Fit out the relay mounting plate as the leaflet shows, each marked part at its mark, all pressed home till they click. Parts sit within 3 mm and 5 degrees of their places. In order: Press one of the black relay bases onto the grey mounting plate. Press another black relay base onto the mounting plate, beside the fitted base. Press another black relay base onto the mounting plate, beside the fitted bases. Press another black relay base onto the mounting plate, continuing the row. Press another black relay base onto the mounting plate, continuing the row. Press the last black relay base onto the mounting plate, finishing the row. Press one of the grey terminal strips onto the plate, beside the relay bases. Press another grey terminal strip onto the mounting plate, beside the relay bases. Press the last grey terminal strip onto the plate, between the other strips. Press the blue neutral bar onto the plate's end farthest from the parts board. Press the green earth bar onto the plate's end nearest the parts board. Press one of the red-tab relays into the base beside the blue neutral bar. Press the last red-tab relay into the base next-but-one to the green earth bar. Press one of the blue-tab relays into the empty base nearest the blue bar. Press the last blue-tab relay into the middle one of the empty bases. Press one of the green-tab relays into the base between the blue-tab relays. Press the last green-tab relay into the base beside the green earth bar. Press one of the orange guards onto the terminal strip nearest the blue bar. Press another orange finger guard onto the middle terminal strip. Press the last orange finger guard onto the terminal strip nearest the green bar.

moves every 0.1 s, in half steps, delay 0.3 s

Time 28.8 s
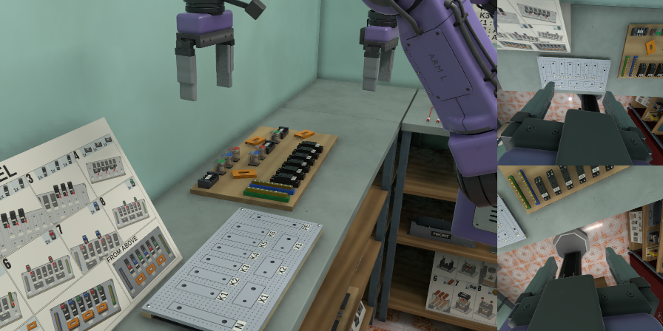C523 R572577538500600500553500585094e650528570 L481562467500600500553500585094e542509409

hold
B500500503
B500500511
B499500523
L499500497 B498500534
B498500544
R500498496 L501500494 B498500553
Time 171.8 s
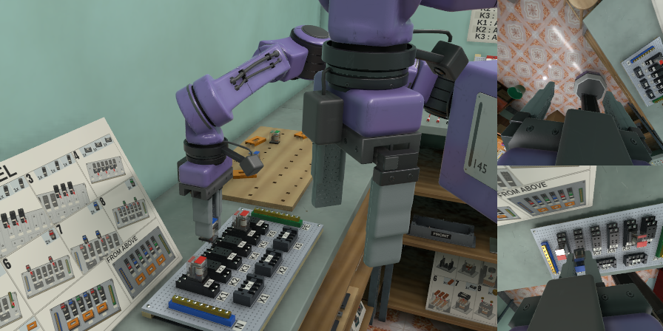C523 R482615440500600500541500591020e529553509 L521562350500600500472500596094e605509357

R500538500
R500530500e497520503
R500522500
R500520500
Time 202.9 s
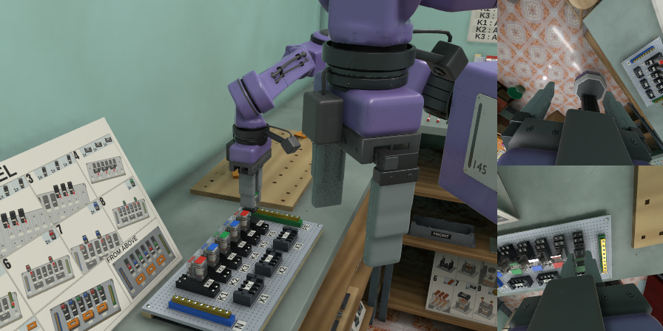C523 R500623480500600500540500592020e545561550 L521562350500600500472500596094e605509357

R500522500
R500528500
R502534501
R500532500499500497500
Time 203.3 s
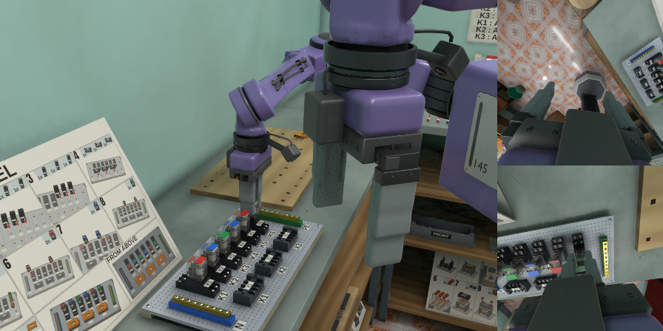C523 R500626480499600500540500591020e545562550 L521562350500600500472500596094e605509357

L494502499
R500512500
R500502500
R500498500
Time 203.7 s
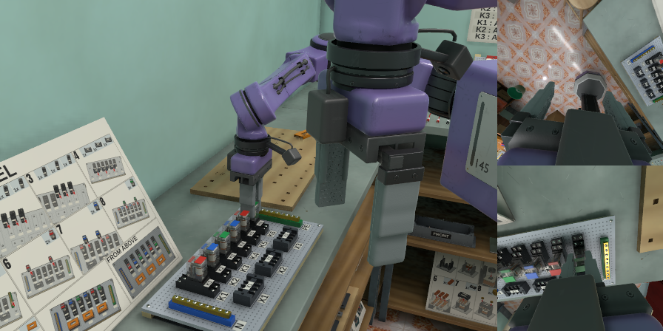C523 R500627480499600500541500591020e545562550 L522562350500600500472500596094e605509357

hold
hold
hold
hold
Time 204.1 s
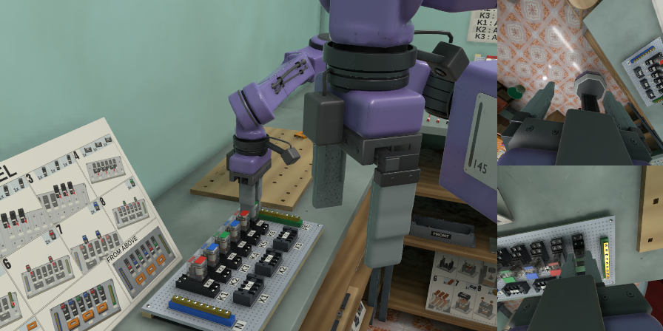C523 R500627480500600500541500591020e545562550 L521562350500600500472500596094e605509357

R500498500500500500511
hold
hold
R502500501
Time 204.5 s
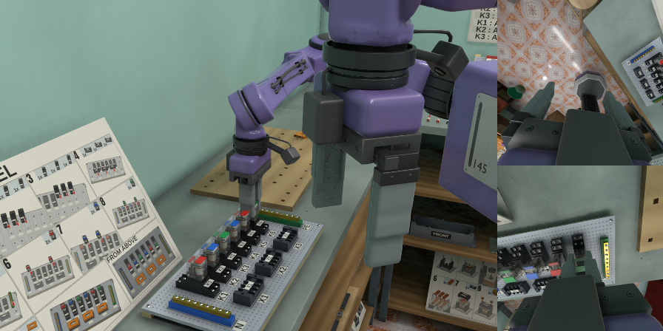C523 R500627480500600500541500591020e545562550 L521562350500600500472500596094e605509357

R502496501
R500476500
R500452504
R499432526500498500500
R498430552500494500500e533492533
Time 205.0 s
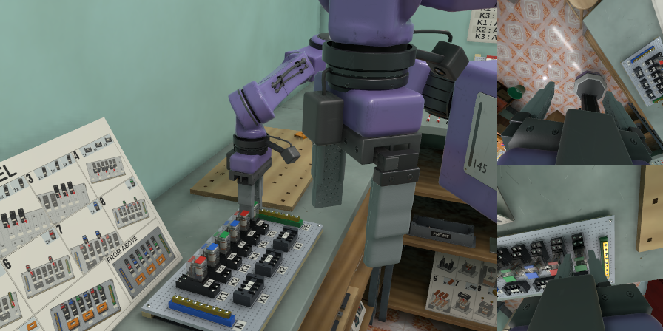C523 R500627480500600500541500591031e545562550 L521562350500600500472500596094e605509357

R496452586500484500500e548514548
R495482612501472498500
R494504629501466498500
R496512634501466498520
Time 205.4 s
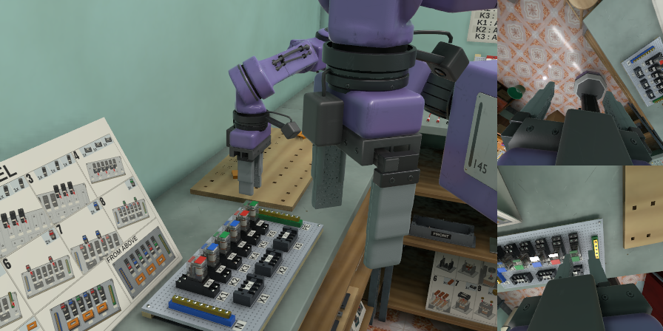C523 R500615485499600499538501592031e548559553 L521562350500600500472500596094e605509357

R495514636502468501500 L500500500
R495514636502470501500
R494514638502470501500
R496514634503470499500
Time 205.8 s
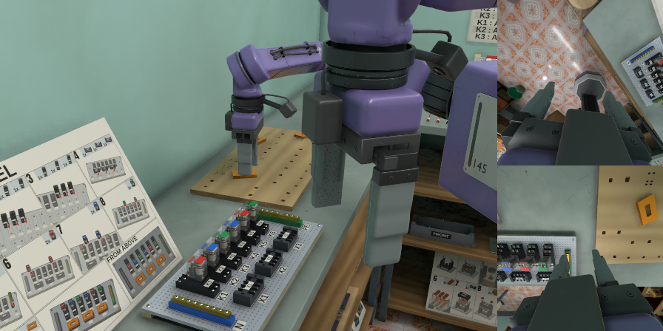C523 R499615508500600499519501598051e560564563 L521562350500600500472500596094e605509357

R495514617503466499500
R495520597503466499500
R496542586501476498500
R496564580
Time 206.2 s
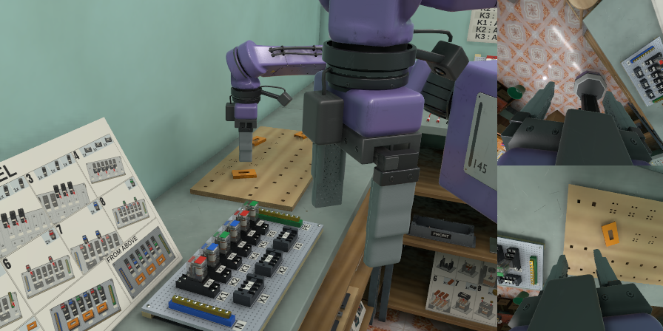C523 R498617533500600499500501600051e572569570 L521562350500600500472500596094e605509357

R497572558502498501500
R500564533
R501540512
R502518501
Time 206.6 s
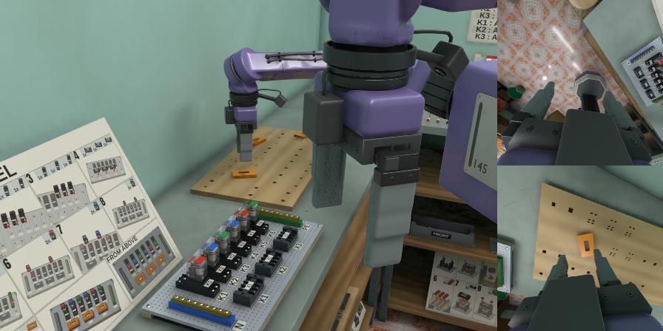C523 R497626548501600499486501599051e577572571 L521562350500600500472500596094e605509357

hold
hold
hold
R498512499
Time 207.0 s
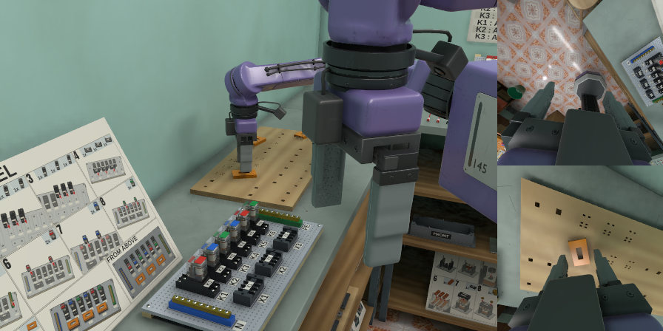C523 R497633551500600500487500599051e578573572 L521562350500600500472500596094e605509357

R498524499
R498530499
R500526500
hold
hold
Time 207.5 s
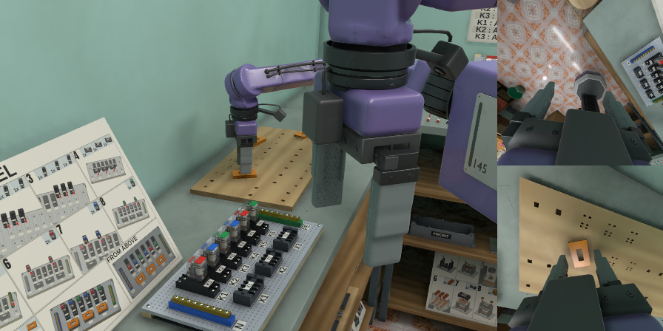C523 R497634551500600500487500599051e578573572 L521562350500600500472500596094e605509357

hold
R500500500500500500460
R500500500500500500460
R500500500498500499464
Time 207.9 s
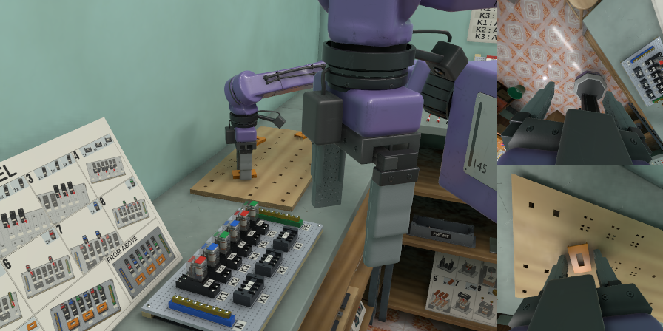C523 R497638551500600500487500599051e577573571 L521562350500600500472500596094e605509357

hold
hold
hold
R500486500
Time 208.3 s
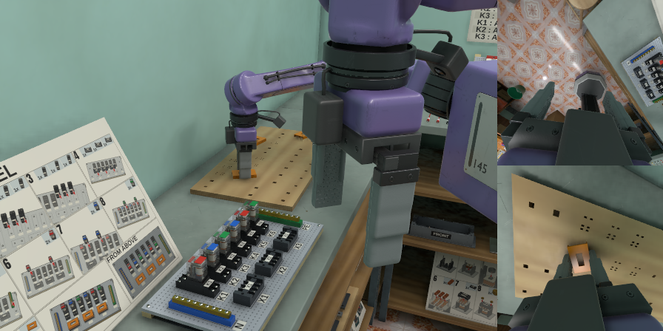C523 R497638551500600500487500599034e577573571 L521562350500600500472500596094e605509357

R501468498
R501438494
R500416480
R501412450500498500500
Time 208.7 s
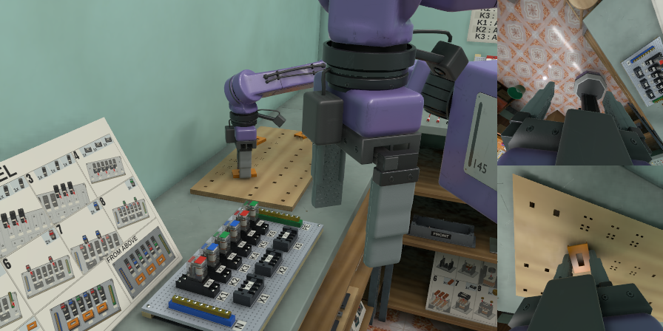C523 R497637551500600499487501599034e577573571 L521562350500600500472500596094e605509357

R501426421501494498500
R502454415501482498500
R501478417500472500500
R501494406500466500500
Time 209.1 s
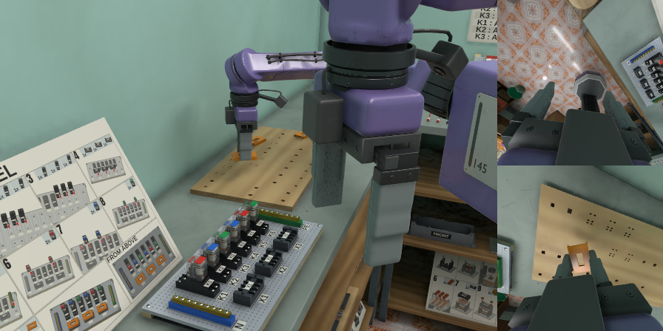C523 R497622545500600499486501599034e577572571 L521562350500600500472500596094e605509357

R502498386500466500500
R503500369500466500500
R503500365500468500500e434482466
R503500365498468499500e433480458
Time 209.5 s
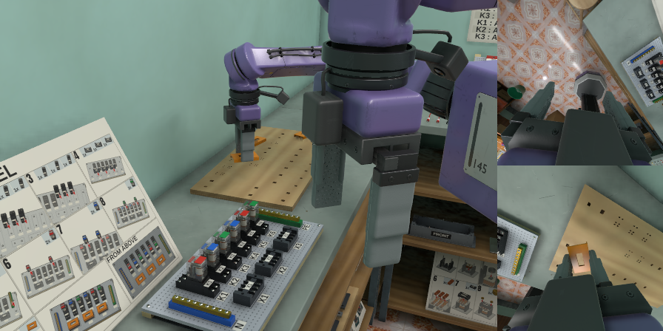C523 R497618528500600500469500595034e571569569 L521562350500600500472500596094e605509357

R503500365498470499500e428480450
R503500365497470501500
R503500365497468501500
R503498365497468501500
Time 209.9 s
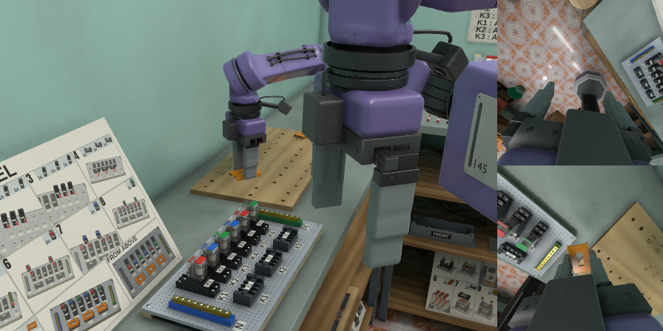C523 R497618504501600501450500587034e559565563 L521562350500600500472500596094e605509357

R503498365499468502500e432482418
R503498365499470502500e435486411
R502500367499470502500e440490404
R502500367498468499500e446494398
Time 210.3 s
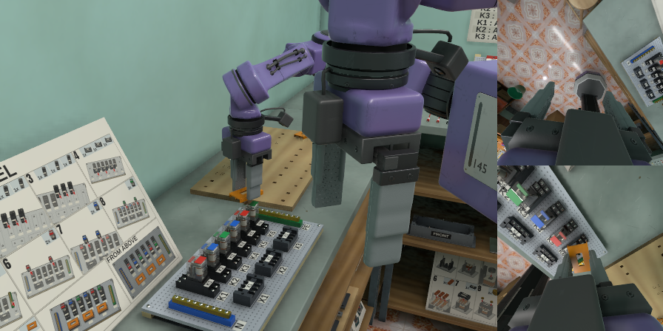C523 R498618479501600500434500575034e546561551 L521562350500600500472500596094e605509357

R502500367498468499500e453498395
R501500382497466501500e464500402
R500500399497466501500e473508415
R500506408499470502500
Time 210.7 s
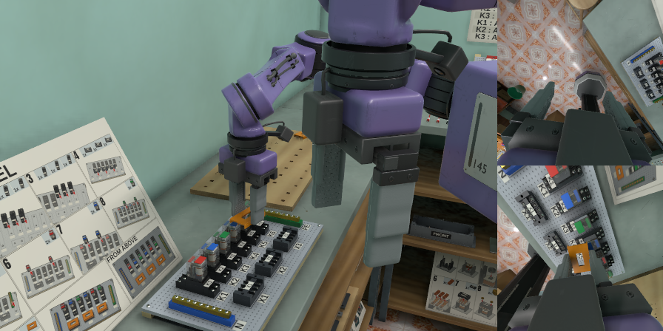C523 R499618455501600501420500561034e535558533 L521562350500600500472500596094e605509357

R500514410499480502500
R498532422499490502500
R498546442
R499550469497498501500e495532473
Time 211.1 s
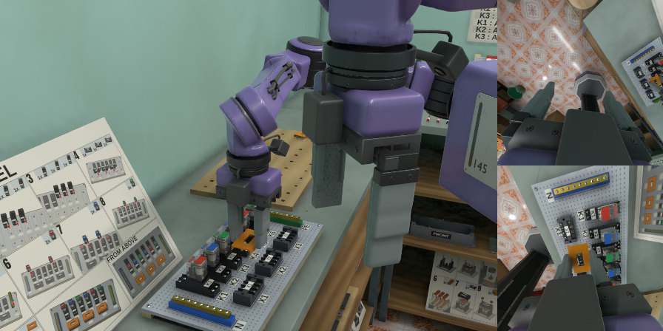C523 R499619436501600501410501543034e529559516 L521562350500600500472500596094e605509357

R499540488
R497522501
hold
R499502502
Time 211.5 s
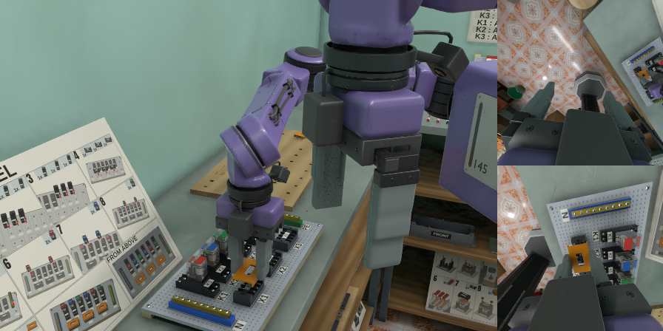C523 R499627426501600500409500540034e527562504 L521562350500600500472500596094e605509357

hold
hold
R500504500
R500510500
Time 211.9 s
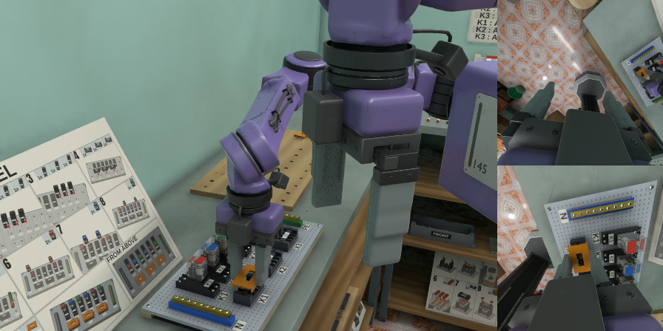C523 R499629426500600500409500540034e527564505 L521562350500600500472500596094e605509357

R500514500
R500516500
R500518500
R500520500
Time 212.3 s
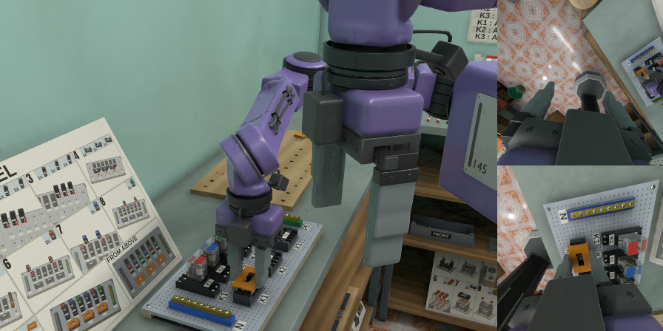C523 R499630426500600500409500540034e527565505 L521562350500600500472500596094e605509357

R500524500
R500526500
hold
hold
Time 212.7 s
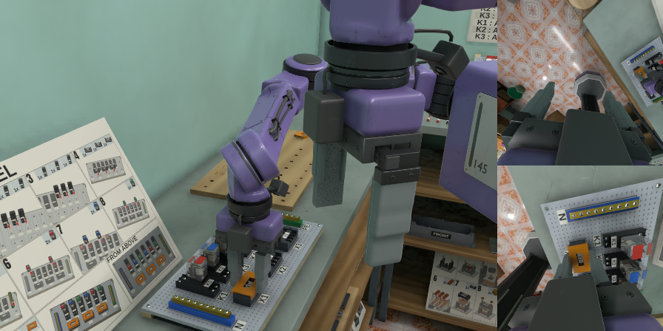C523 R499632426500600500409500540034e527566504 L521562350500600500472500596094e605509357

R500510500e499512502
R500496500
R500494500
R500494500500500500500
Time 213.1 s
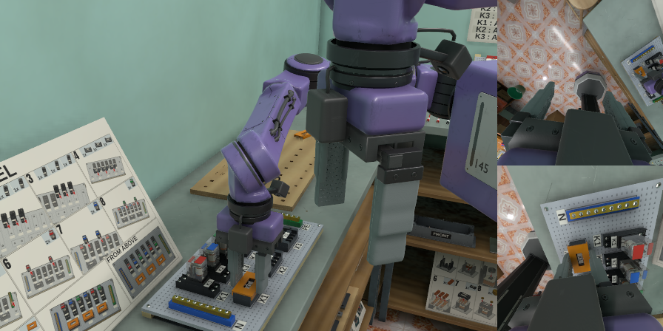C523 R499632426500600500409500541034e527566504 L522562350500600500472500596094e605509357

hold
hold
hold
R500494500500500500511
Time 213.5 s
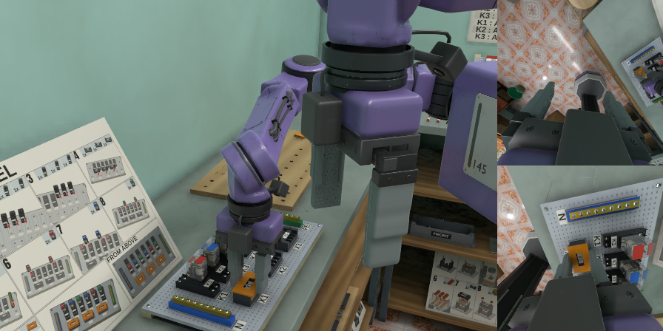C523 R499632426500600500409500541034e527566505 L521562350500600500472500596094e605509357

hold
hold
R500500500
R500496500
R500476500
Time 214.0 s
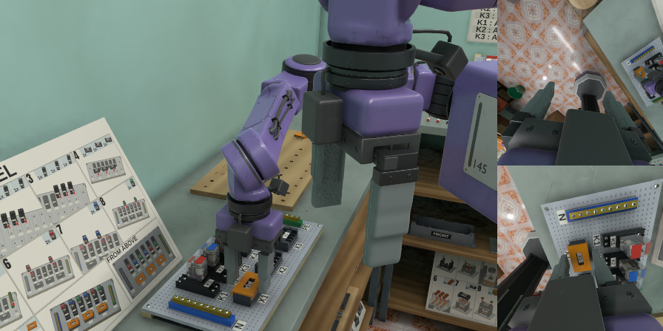C523 R499632426500600500409500541045e527566505 L521562350500600500472500596094e605509357

R501448503
R501418512e505458513
R501404527e508452526
R504422563500502500500e512462560
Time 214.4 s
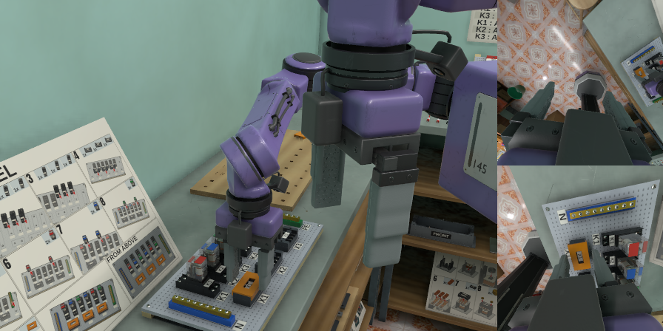C523 R499629426500600500409500540045e527565504 L521562350500600500472500596094e605509357

R504456601501504498500e518480594
R504486630501506498500e525498617
R505500639501506498506e535508621
R505506639e544510619
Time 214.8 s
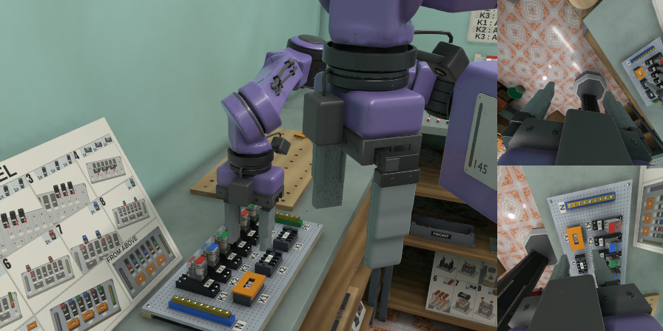C523 R499614433499600500409500541045e528557510 L521562350500600500472500596094e605509357

R506506637501504498500e550518611
R506506637503504499500
R507506638503504499500
R507508638503506499500
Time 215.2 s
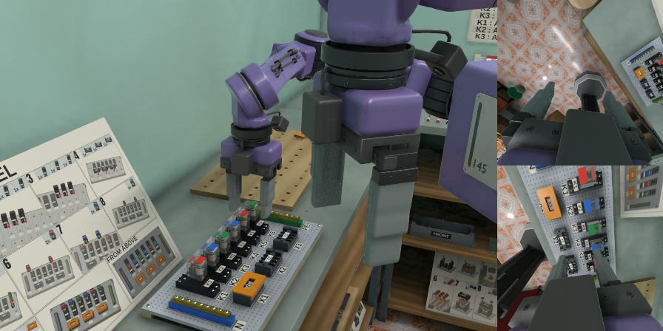C523 R500614458499600499410500544051e534558532 L521562350500600500472500596094e605509357

R507508638
R505506639501504498500
R506506637501504498500
R505506639501506498500
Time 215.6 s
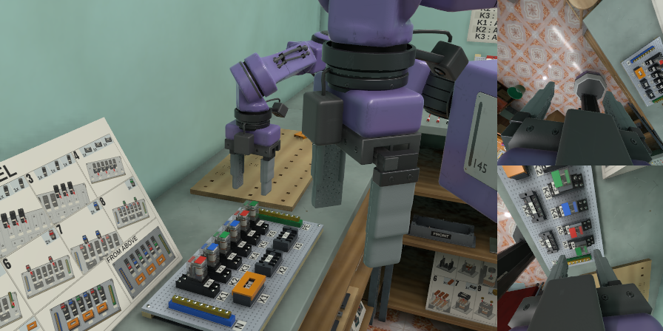C523 R501614482499600500412500547051e546561550 L521562350500600500472500596094e605509357

R507508638
R507508639503504499500
R507506638503504499500
R506506637503506499500
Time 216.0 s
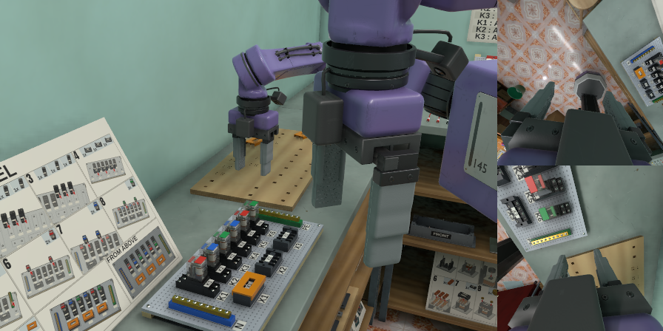C523 R502615507500600499413500549051e561565564 L521562350500600500472500596094e605509357

R506506637
R505506639502504501500
R507506639502504501500
R507506639503506499500e543508511
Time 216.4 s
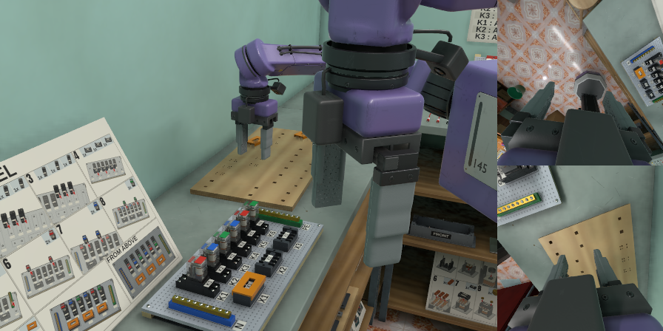C523 R502616532500600499414500551051e575570571 L521562350500600500472500596094e605509357

R506506637501506498500
R506506637501506498500
R506506637 L500500500
R507506639502504501500
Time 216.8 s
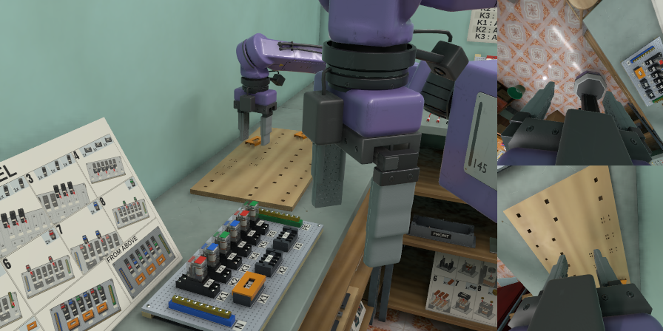C523 R503617557500600500416500554051e584574573 L521562350500600500472500596094e605509357

R507506639502504501500
R506508637502506501500
R505514632503506499500
R505538619504506500500
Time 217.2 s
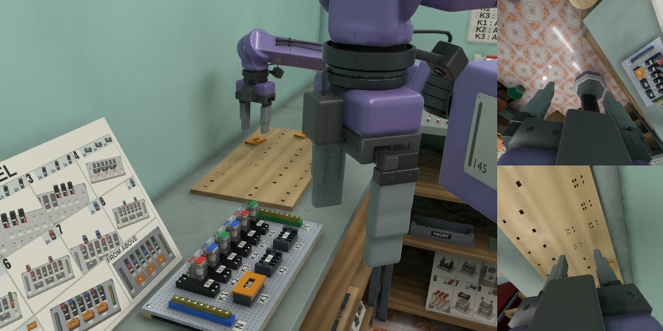C523 R504618582500600499417501556051e587574574 L521562350500600500472500596094e605509357

R502560600
R502570567
R503562537
R502540514
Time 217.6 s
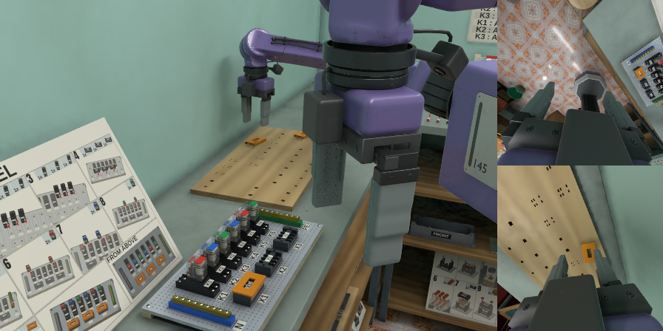C523 R505622605501600499419501559051e582573573 L521562350500600500472500596094e605509357

hold
hold
hold
hold
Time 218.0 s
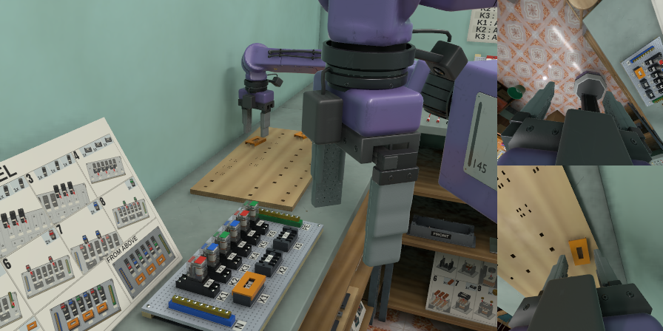C523 R505632611500600500419500559051e579573572 L521562350500600500472500596094e605509357

R498512499
R499526497500498500500
R499530497
R501526498
R500514500
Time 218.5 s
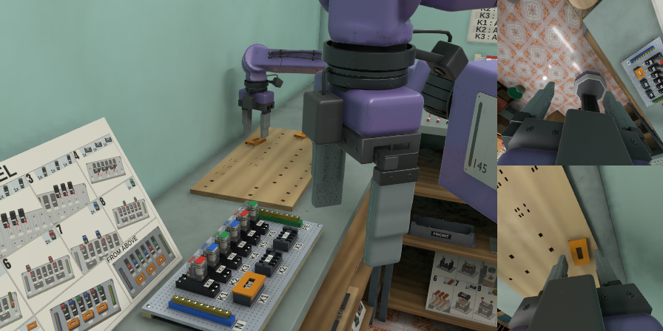C523 R505633611500600500419500559051e579573572 L521562350500600500472500596094e605509357

hold
hold
hold
R500500500499500502460
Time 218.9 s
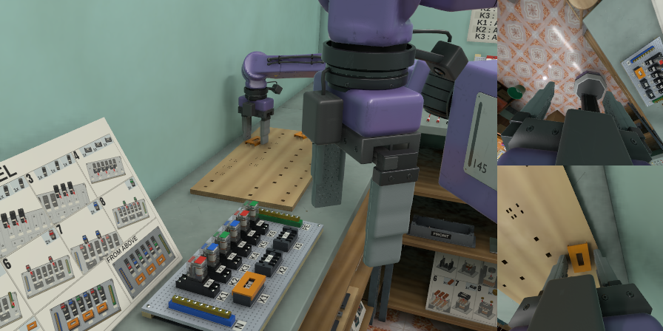C523 R505638611500600500419500558051e579573572 L521562350500600500472500596094e605509357

R500500500499500502460
R500500500500500500460
hold
hold
hold
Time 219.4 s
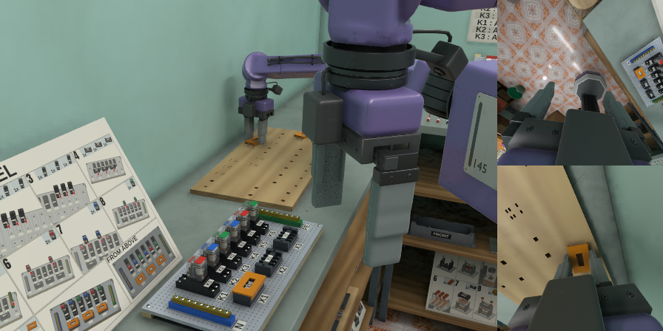C523 R505638611500600500419500558034e579573572 L521562350500600500472500596094e605509357

R500484500
R501466498
R502436492
R501418478
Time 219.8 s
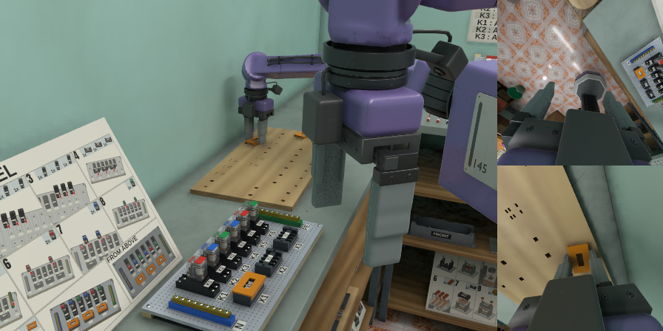C523 R505638611500600500419500558034e579573572 L521562350500600500472500596094e605509357

R501414445
R501426412
R502454384498496499500
R502478371498494499500
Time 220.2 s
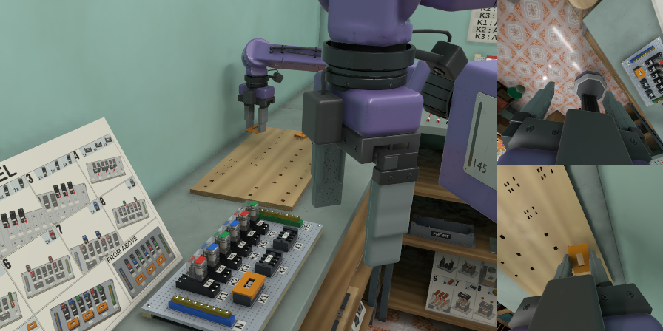C523 R505626609499600500419499558034e581573572 L521562350500600500472500596094e605509357

R503496365496492498500
R503500363
R504502361496494498500
R504502361499494497500
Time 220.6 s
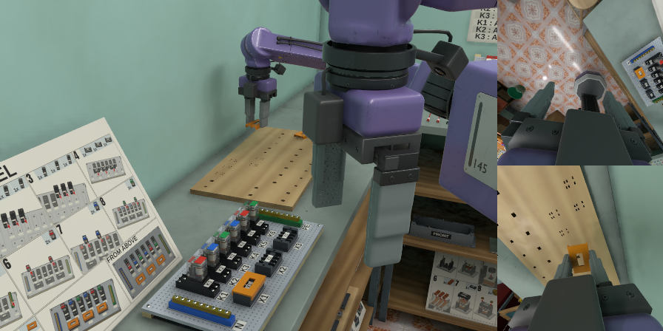C523 R505618588499600501418499557034e587575574 L521562350500600500472500596094e605509357

R502502360
R502500360498496499500
R502500360498494499500
R504502361498494499500
